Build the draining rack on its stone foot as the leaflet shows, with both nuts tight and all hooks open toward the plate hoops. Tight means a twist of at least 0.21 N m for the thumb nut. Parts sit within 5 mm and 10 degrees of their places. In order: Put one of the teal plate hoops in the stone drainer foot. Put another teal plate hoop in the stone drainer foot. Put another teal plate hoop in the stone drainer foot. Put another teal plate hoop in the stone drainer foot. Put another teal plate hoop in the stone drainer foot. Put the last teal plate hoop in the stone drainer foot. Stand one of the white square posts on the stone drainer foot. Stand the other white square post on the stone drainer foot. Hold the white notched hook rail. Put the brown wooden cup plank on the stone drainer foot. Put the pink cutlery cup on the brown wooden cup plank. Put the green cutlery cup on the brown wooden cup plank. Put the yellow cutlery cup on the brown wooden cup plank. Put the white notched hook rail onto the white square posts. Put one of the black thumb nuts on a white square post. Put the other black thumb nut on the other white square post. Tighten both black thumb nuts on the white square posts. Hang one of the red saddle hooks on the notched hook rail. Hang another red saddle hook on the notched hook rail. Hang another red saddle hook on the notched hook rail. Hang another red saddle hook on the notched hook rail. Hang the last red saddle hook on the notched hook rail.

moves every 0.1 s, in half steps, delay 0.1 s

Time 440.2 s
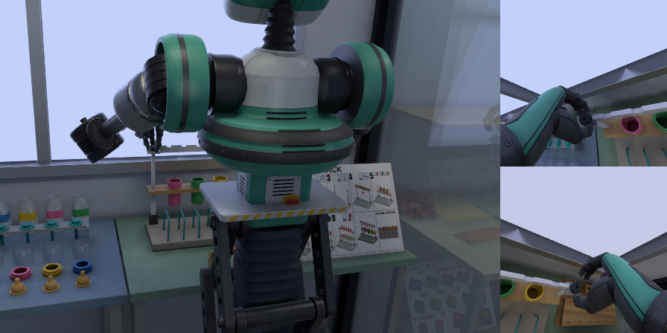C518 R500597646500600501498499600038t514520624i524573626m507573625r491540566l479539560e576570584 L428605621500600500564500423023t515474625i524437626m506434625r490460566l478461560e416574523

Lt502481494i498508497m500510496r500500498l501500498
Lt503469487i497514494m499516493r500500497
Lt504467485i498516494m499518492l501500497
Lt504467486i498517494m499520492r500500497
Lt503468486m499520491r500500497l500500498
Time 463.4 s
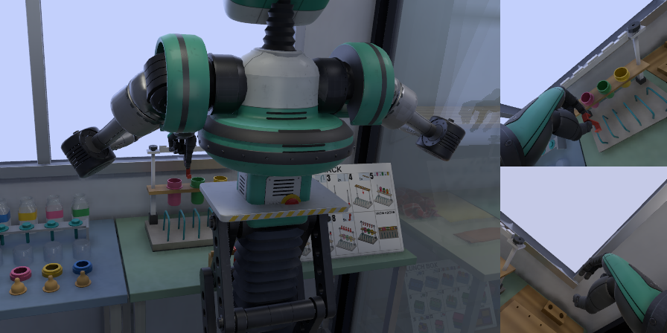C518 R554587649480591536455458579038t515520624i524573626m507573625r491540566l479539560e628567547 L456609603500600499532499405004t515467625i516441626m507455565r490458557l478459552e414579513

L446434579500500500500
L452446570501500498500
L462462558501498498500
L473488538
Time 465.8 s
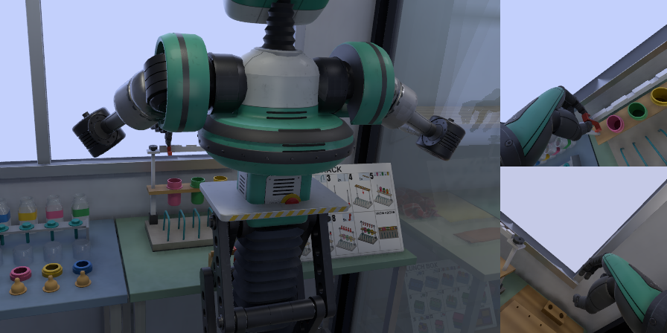C518 R554587649480591536455458579038t515520624i524573626m507573625r491540566l479539560e628567547 L439601626500600498533498406004t515467625i516441626m507455565r490458557l478459552e416571525

L500516500
L501512498
L501506498
hold
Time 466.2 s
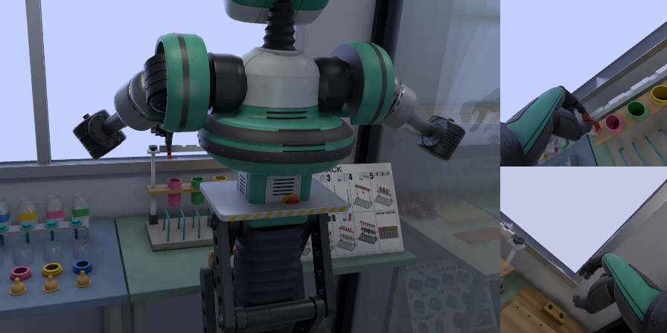C518 R554587649480591536455458579038t515520624i524573626m507573625r491540566l479539560e628567547 L439604626500600498533498406004t515467625i516441626m507455565r490458557l478459552e416572525

Lt500492498
hold
hold
L500502500
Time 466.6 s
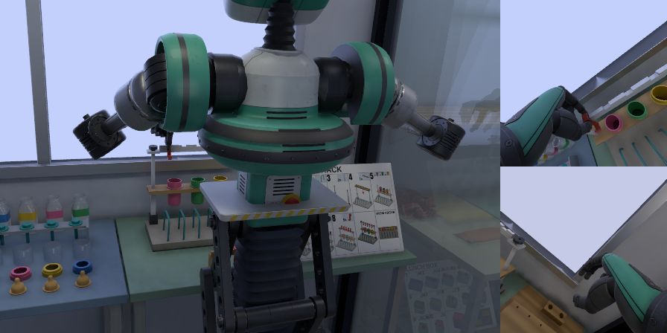C518 R554587649480591536455458579038t515520624i524573626m507573625r491540566l479539560e628567547 L439604626500600498533498406004t515467625i516441626m507455565r490458557l478459552e416572525

L500504500
L501508498
L501512498
L501510498
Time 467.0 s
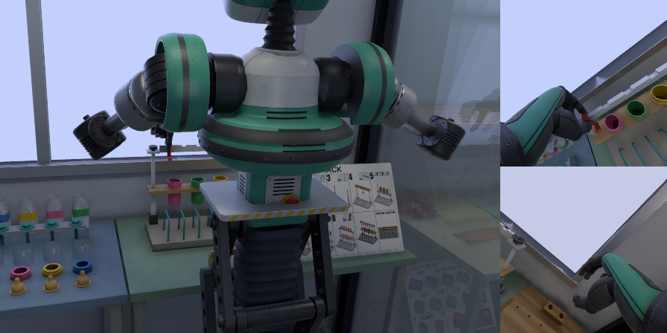C518 R554587649480591536455458579038t515520624i524573626m507573625r491540566l479539560e628567547 L439605625500600498533498406004t515467625i516441626m507455565r490458557l478459552e416573525

L500506500
L500504500
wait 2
Lt501496499i501504499
Lt501500500i500501500
Lt500501500i500499500
Lt500501500i500498500
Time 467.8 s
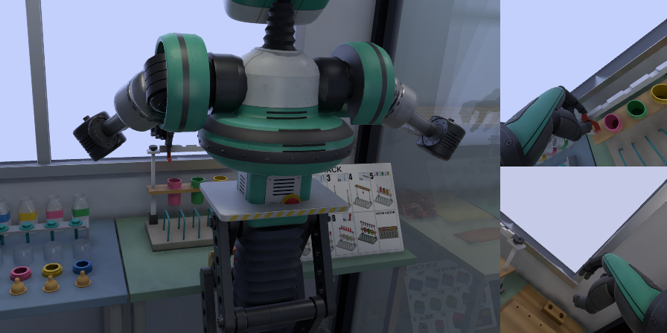C518 R554587649480591536455458579038t515520624i524573626m507573625r491540566l479539560e628567547 L439606625500600499533499406006t515469625i516441626m507455565r490458557l478459552e417573524

Lt500502500i500498500
Lt500503500i499497500
Lt500507500i499492500m500500502r500501502l500501502
Lt500505500m500499504r500502504l501502503
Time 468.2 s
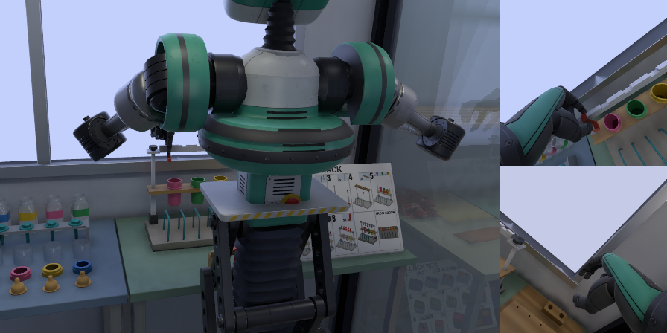C518 R554587649480591536455458579038t515520624i524573626m507573625r491540566l479539560e628567547 L439607625500600498533498406012t514472625i515436626m507455565r490458558l478459553e417573524

Lm500501506r500503504l501501505
Lm500500504r500501505
Lr500500504l500500503
Lt501500500m500500502r500499503
